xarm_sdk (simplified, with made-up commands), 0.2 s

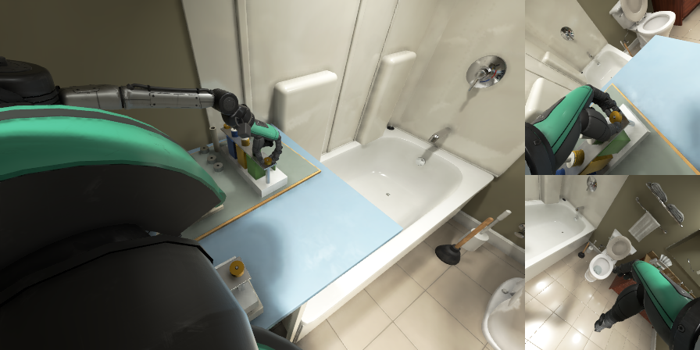R 423 -420 512, 0 0 -100, 100 0 0, 96, tips 15 -12 123, 21 106 124, 4 106 125, -13 107 122, -28 104 102. L 396 442 147, 0 1 -100, -94 34 0, 16, tips 14 -31 124, 24 -63 126, 5 -61 124, -10 -40 62, -21 -39 56. Base. Head 50 42. Camera 68 64 554, 46 57 -69, 76 -65 -3
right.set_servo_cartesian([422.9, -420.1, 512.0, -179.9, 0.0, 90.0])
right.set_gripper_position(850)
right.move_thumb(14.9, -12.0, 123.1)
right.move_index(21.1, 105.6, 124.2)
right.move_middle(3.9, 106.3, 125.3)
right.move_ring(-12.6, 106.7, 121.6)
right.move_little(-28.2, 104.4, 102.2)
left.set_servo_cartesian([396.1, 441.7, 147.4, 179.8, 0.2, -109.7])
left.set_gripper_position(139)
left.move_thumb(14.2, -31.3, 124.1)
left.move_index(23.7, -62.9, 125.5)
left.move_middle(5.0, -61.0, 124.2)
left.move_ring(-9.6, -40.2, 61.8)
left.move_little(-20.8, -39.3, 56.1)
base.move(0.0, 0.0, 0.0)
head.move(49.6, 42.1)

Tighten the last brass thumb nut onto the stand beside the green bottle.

right.set_servo_cartesian([423.2, -420.1, 512.0, -179.9, 0.0, 90.0])
left.set_servo_cartesian([396.3, 441.6, 148.1, 179.8, 0.2, -119.0])
left.set_gripper_position(7)
left.move_thumb(18.6, -61.9, 111.0)
left.move_index(21.0, -45.7, 119.4)
left.move_middle(5.0, -49.6, 118.5)
left.move_ring(-9.7, -40.2, 59.3)
left.move_little(-20.6, -39.8, 54.8)
head.move(49.5, 42.0)
